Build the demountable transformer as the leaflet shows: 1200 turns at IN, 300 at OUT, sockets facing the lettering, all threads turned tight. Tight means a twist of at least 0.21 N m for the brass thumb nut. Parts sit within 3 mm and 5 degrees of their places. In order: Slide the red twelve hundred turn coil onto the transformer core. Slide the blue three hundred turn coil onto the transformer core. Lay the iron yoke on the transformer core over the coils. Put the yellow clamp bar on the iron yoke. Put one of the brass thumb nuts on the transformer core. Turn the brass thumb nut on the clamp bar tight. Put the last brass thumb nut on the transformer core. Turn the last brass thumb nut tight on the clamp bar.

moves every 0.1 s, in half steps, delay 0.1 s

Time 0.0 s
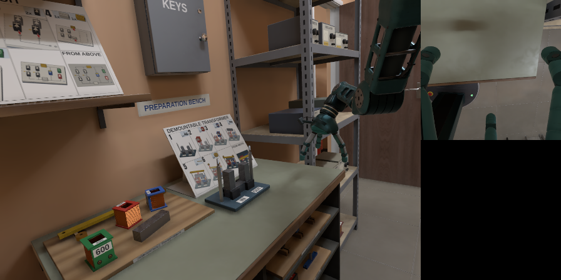C512 R603573475496599515597500524148t500416653i573542653m427542653e608517405

hold
R491486493510502501500t500506500i495497500m505497500
R478466479526504503500t500512500i490494500m510494500
R466446468536504504500t500511500i490494500m510494500
R460436463538504505500t500509500i491495500m509495500
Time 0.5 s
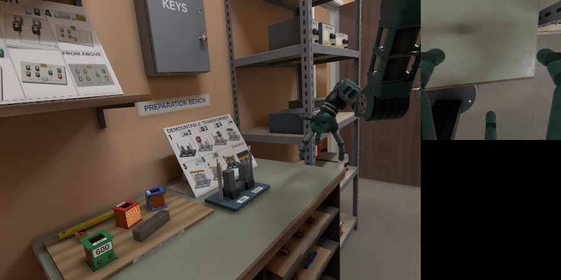C512 R600569473496596527598498522134t500425653i565538653m435538653e606520399

R454426462537504509500t500506500i491495500m509495500
R450418464535504510500t500505500i491495500m509495500
R448410467527504511500t500505500i491495500m509495500
R447406469521502513500t500507500i491495500m509495500
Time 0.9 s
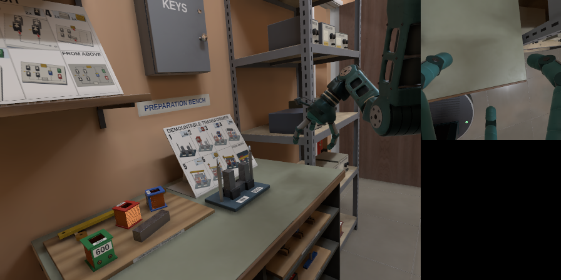C512 R590552466492586551598498518112t500433653i555532653m445532653e602526381

R449404472514502514500t500508500i490495500m509495500
R451402472508500513500t500508500i490494500m510494500
R453402474504498517500t500508500i492495500m508495500
R457402477500496518500t500508500i496498500m504498500
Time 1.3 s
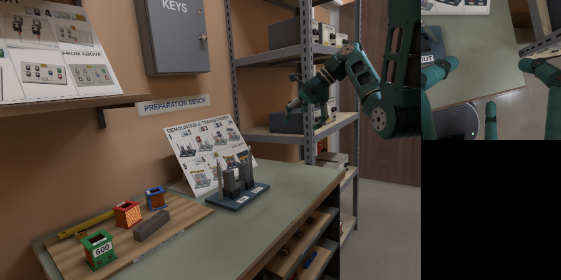C512 R579531460485580559598505518090t500442653i544525653m456525653e600527377

R462398479497492522500t500508500i497499500m503498500
R466396480497488526500t500508500
R474402483494486530500t500503499i493496499m507496499
R484410486494482534500t500509499i485492497m515492497
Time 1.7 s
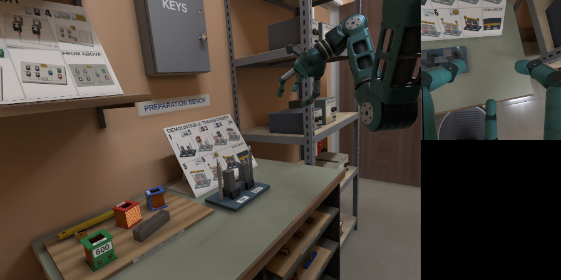C512 R570510455469576556595522523078t500452653i540523653m460523653e601525388

R493418489494480534500t500503499i497499499m502499499
R501428492494480534500t500501500i505503500m495503500
R503450494497484526500t500497500m491505501
R502478498498492514500i506503501
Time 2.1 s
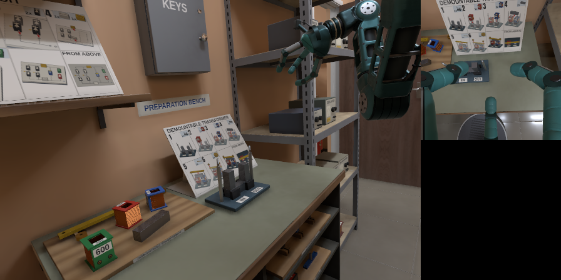C512 R568493453444568548583544534069t500455652i536521652m463521652e607520400

hold
R498500500
hold
B497500504
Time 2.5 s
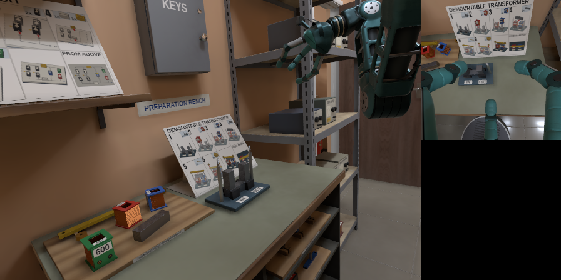C512 R568492453441566546581547535076t500454652i540523652m460523652e609519401

B489500516
B479499532
B468499547
R503496490 B460498558
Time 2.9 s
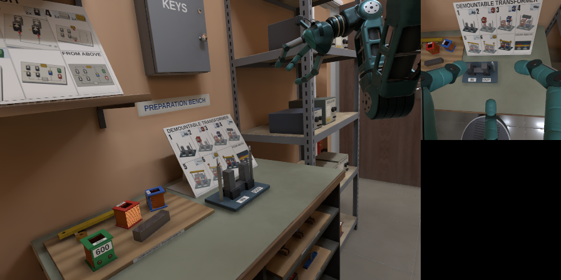C512 R565492446438567542578547540076t500454652i540523652m460523652e609519398

R503496490 B454497567
B451497573
B450497572
B453497569
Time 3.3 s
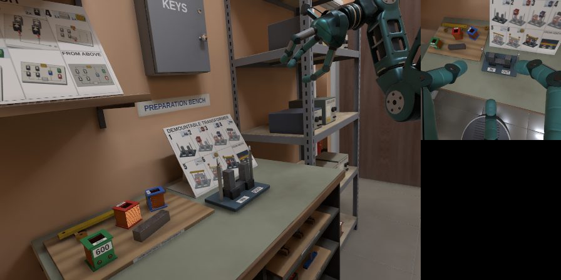C512 R561492420431566530569547555076t500454652i540523652m460523652e612519383

B458497563
B465498551
B474499536
B484499521
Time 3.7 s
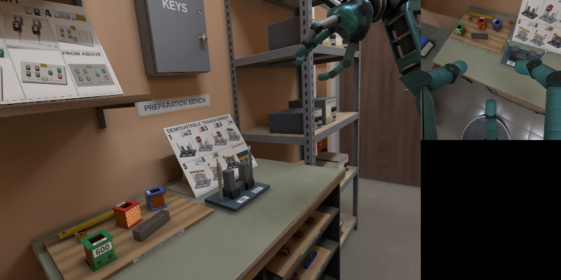C512 R561491397427566518558547566076t500454652i540523652m460523652e618519369

B494499510
R495504507 B500499507
B501499514
B501499525
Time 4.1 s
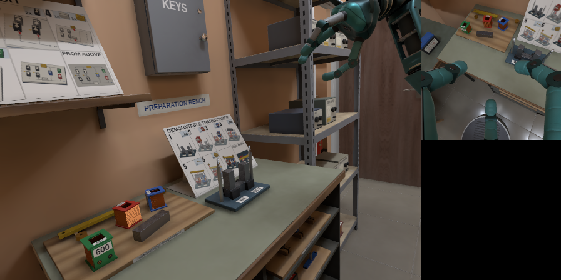C512 R561492394427566515556547568076t500454652i540523652m460523652e620519366

R500498496 B500499534
B500499542
B500499550
B500499557
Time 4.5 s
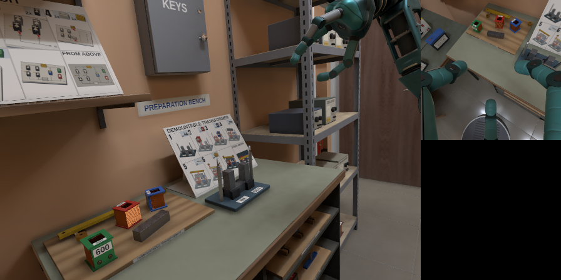C512 R554492385425566507549547574076t500454652i540523652m460523652e616519364

B500499563
R498500498 B500499568
B500499574
B500499578
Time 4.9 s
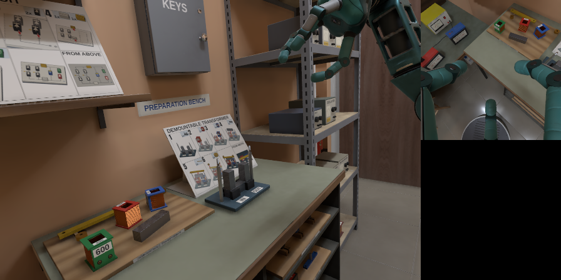C512 R543492366425566493534547581076t500454652i540523652m460523652e609519357

B501499581
B501499583
B501499585
B500499586
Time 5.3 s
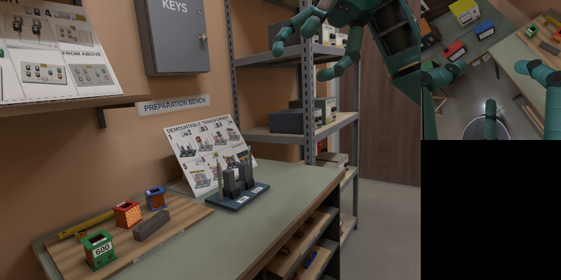C512 R535492340429566475514547587076t500454652i540523652m460523652e601519348

B500499585
B501499583
B501499580
B501499577
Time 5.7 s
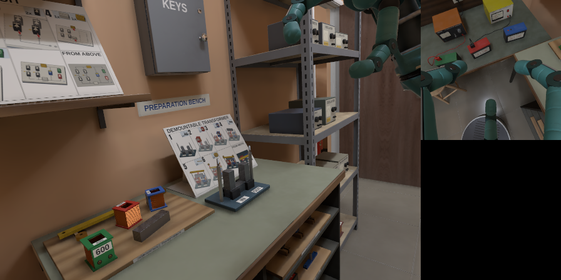C512 R534492313437566459492547588076t500454652i540523652m460523652e596519336

B501499572
B501499566
B501499561
R500500500 B501499553
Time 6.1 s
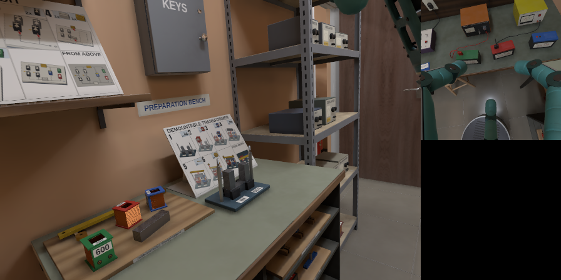C512 R538492290447566447474547584076t500454652i540523652m460523652e594519325

B501499546
B500499538
R500500502 B500499529
B501499520
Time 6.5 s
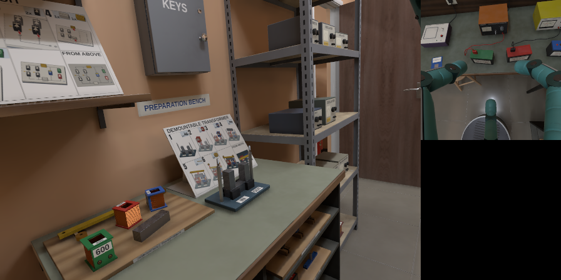C512 R543492277454566441464547581076t500454652i540523652m460523652e594519318

B501499511
R498500502 B501499503
B503499494
B507499485
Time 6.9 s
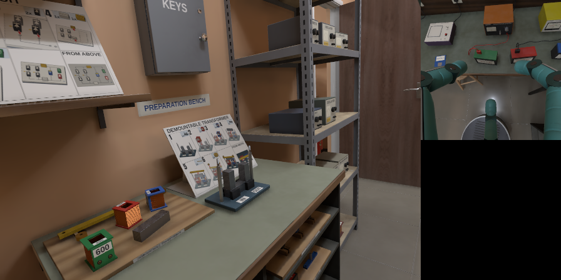C512 R544492274456566439461547579076t500454652i540523652m460523652e594519316

B510499479
B513499474
B516498467
R498500500 B520498460
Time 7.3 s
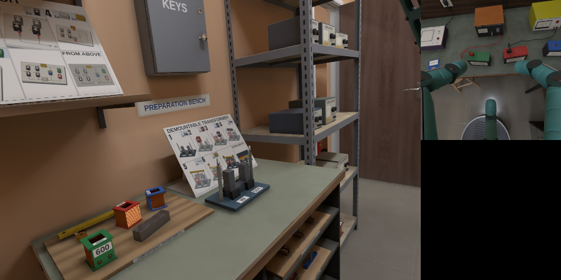C512 R537492279451566443468547582076t500454652i540523652m460523652e591519317

B522498455
B525498451
B527498444
B530498440
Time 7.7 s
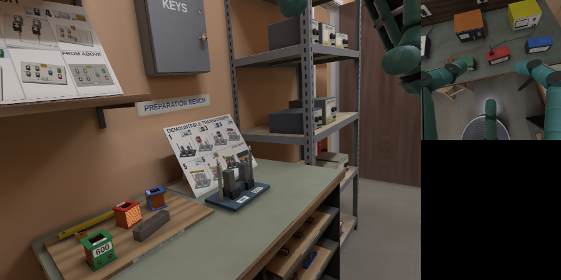C512 R524491292443566452481547586076t500454652i540523652m460523652e583519320

R498502502 B532498436
B533498431
B534497427
B536497423
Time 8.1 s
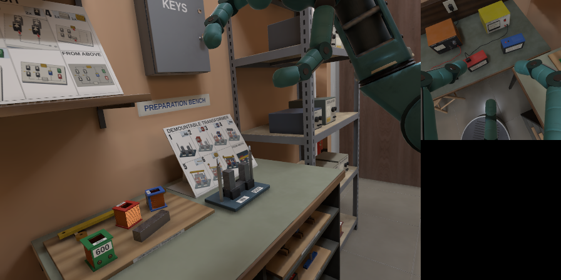C512 R509492311434566465500547588076t500454652i540523653m460523652e573519326

B537497422
B537497421
B537497420
B537497420
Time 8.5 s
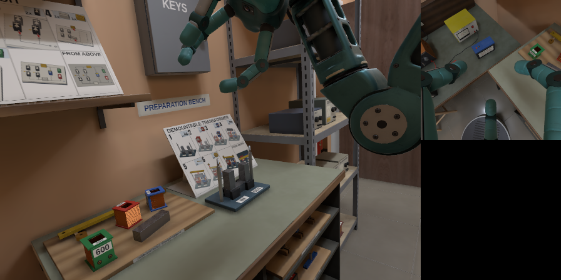C512 R497492337427566482522547585076t500454652i540523652m460523652e564519335

B536497421
B536497422
B535498424
B533498428
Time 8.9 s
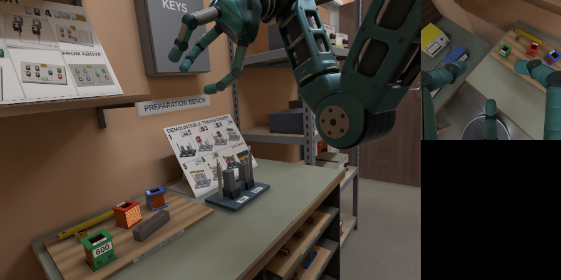C512 R492492364425566501542547577076t500454652i540523652m460523652e556519346

B531498430
B530498434
B528498440
B525499445
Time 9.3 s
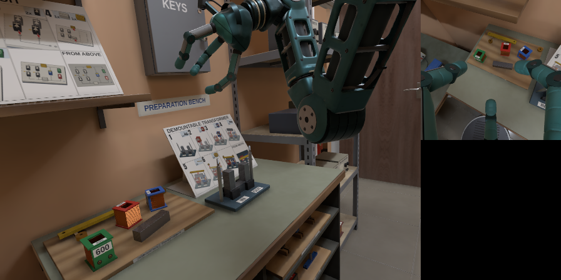C512 R493492388427566516558547567076t500454652i540523652m460523652e552519358

B522499451
B520499456
B517499462
R500498498 B514499470
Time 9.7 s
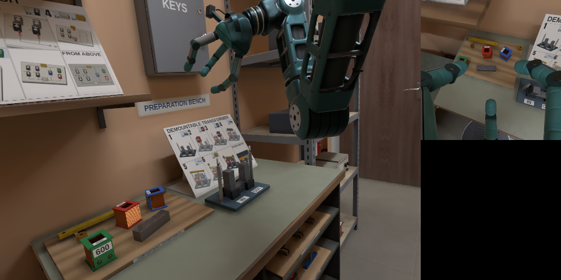C512 R497492405430566527567547558076t500454652i540523652m460523652e551519366

B510500477
B507500483
R500500496 B504500489
hold
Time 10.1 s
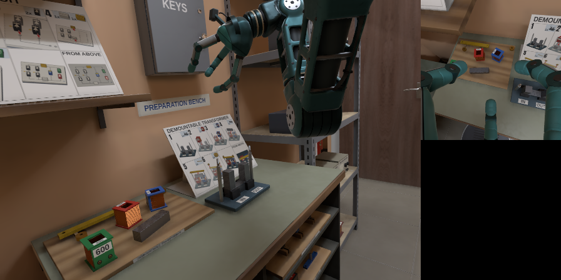C512 R499492411432566531570547553076t500454652i540523652m460523652e550519370

hold
hold
R500502500 B500500500
R500508500e500508500
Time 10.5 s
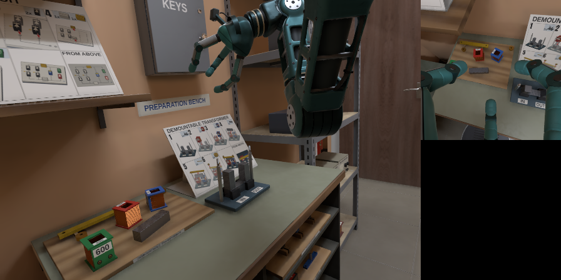C512 R499492411432566531570547553076t500454652i540523652m460523652e550519370

R500516500e500518502
R500526500e500526502
R500534500e500534502
R500542500e500542500
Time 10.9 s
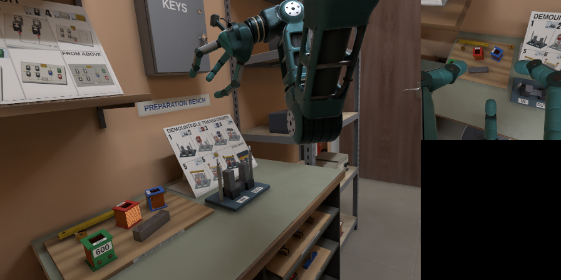C512 R499496411432566531570547553076t500454652i540523652m460523652e550523370

R500548500e500546496
R500554500e499548488
R500550500e499546492
R500544500e500542500
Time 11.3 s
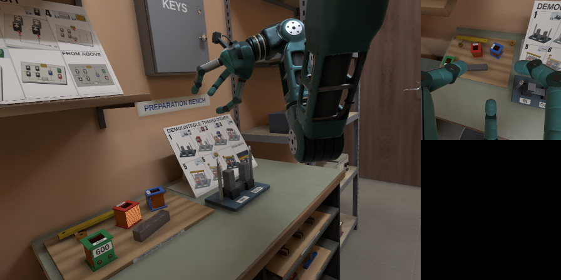C512 R499507411432566531570547553076t500454652i540523653m460523652e550532369

R500540500e500542504
R500542500e500542502
R500542500e500542500
R500542500e500542500
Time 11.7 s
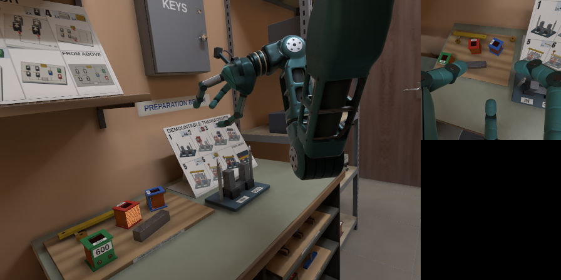C512 R499516411432566531570547553076t500454652i540523652m460523652e550541369

R500542500e500542500
R500542500e500542500
R500540500e500542502
R500542500e500542500
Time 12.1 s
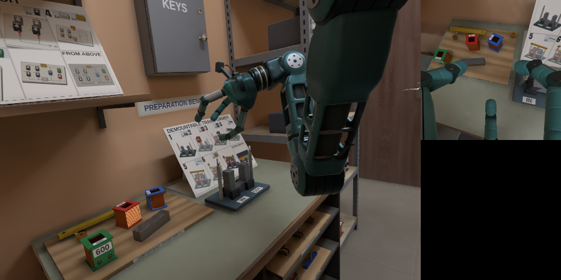C512 R499525411432566531570547553076t500454652i540523652m460523652e550550369

R500542500e500542500
R500540500e500542502
R500542500e500542502
R500544500e500544498
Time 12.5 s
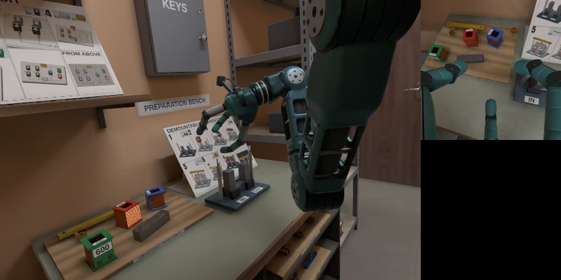C512 R499533411432566531570547553076t500454652i540523652m460523652e550559369

R500542500e500542500
R498540500e500542500
R498542500e500542500
R500542500e500542500
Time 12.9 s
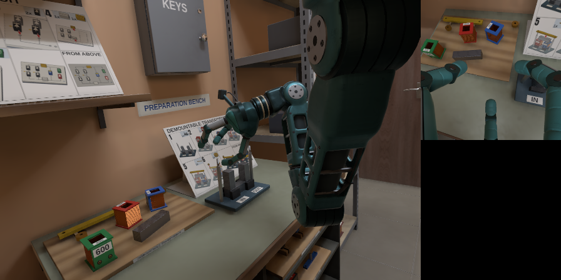C512 R499542411432566531570547553076t500454652i540523652m460523652e550568369

R500542500e500542500
R500540500e500540502
R500542500e500542500
R500540500e500542502
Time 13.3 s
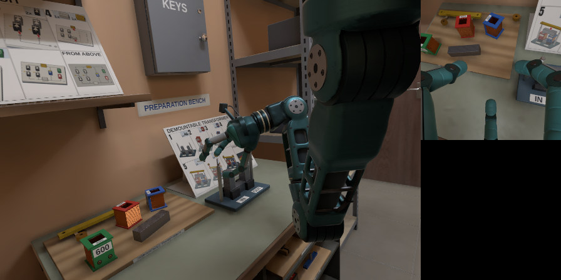C512 R499551411432566531570547553076t500454652i540523652m460523652e550577369

R500542500e500542500
R500538500e500540502
R500532500e501538508
R500524498e501530512
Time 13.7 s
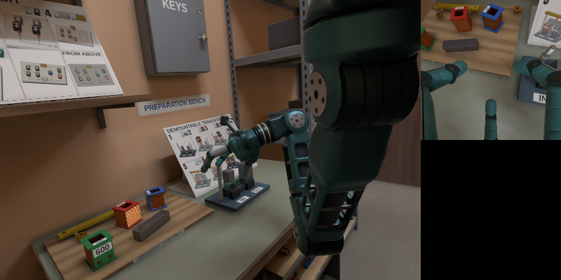C512 R499560411432566531570547553076t500454652i540523652m460523652e550586369

R500516500e501520506
R500506500
hold
hold
hold
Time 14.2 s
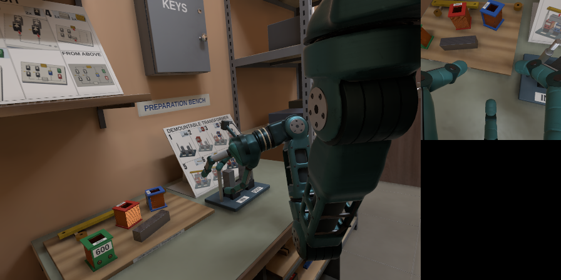C512 R499562411432566531570547553076t500454652i540523652m460523652e550590371

R460492511505504489500
R421486523509508479500
R398488528511508477500
R398496530508508483500
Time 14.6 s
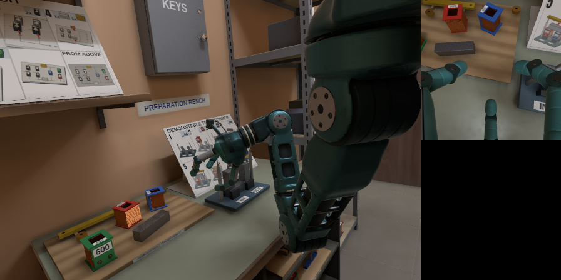C512 R489560415440571536576538552076t500454652i540523653m460523652e544587375

R400500530508504487500
R400502530507502491500
R400506530505500495500
R398508528502498496500
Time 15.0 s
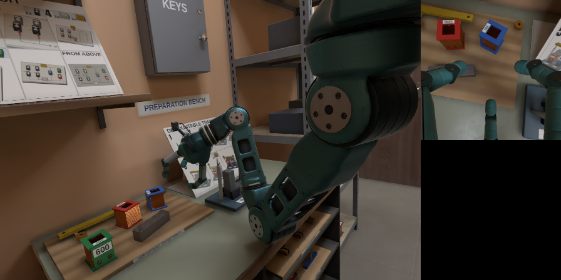C512 R468561421448575541581528552076t500454652i540523653m460523652e528581380

R396508526500496496500
R396508524498494498500
R397506520492492499500
R398506514486492496500
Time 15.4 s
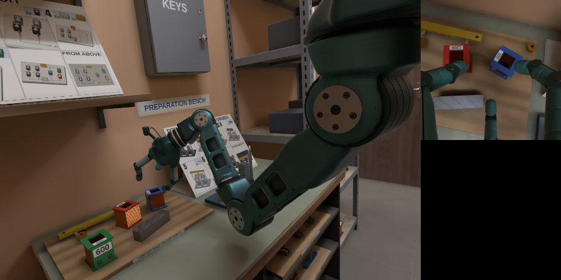C512 R447563427449577538580526554076t500454652i540523653m460523652e516575381

R404508508479490493500
R415510504473490491500
R434512498469490486500
R448514494470490484500
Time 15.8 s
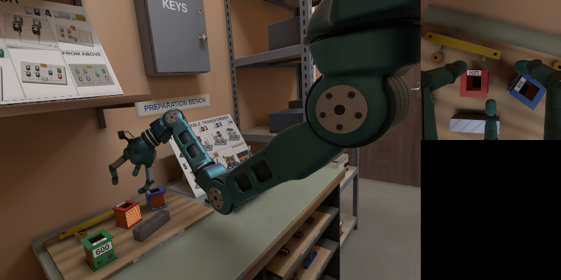C512 R428565428452585520578531555076t500454652i540523653m460523652e505563386

R461516489470492482500
R467520488472494478500
R473522487475496477500
R481522488477496477500
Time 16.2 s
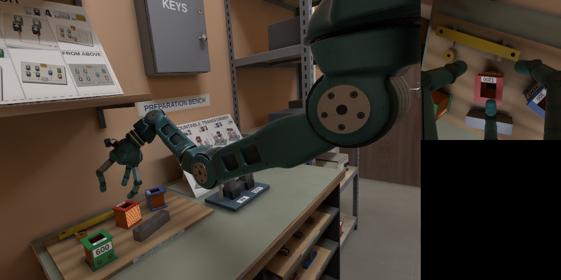C512 R420569426464593498579531552076t500454652i540523653m460523652e497548391

R491514491486498484500
hold
hold
hold
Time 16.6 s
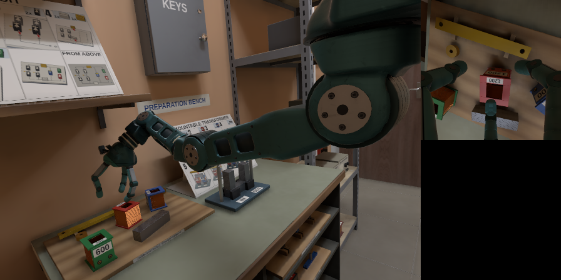C512 R419572424473596490581528551076t500454652i540523653m460523652e493537392

Rt500511500i492495500m490506500
R500500500t500510503i494496503m484509500
Rt500510503i494496503
Rt500511502i493496502m489506500
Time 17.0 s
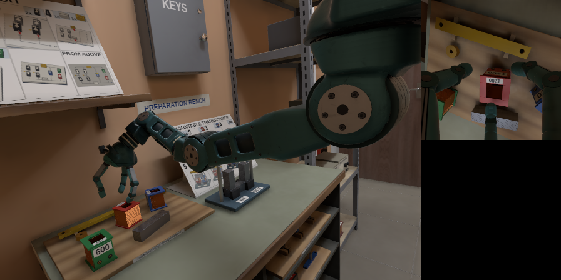C512 R419572424473596490581528551073t500461653i536521653m453527652e493538392

Rt500515499i490494500m492505500
Rt500517498i489494499m493504500
Rt500513498i489494498m494504500
Ri489494498m494503500
